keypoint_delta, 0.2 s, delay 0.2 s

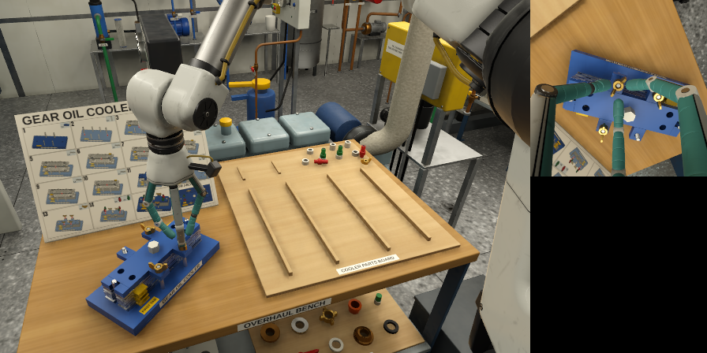R -165 519 553, 0 100 0, -69 -1 -73, 23, tips 0 -18 199, 15 9 199, -16 9 199. Base. Camera 1483, 0 56 83, 100 -1 0

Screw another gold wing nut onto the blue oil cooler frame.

R500500503459501514543500485t500500500i499500501m501500500 B500500500
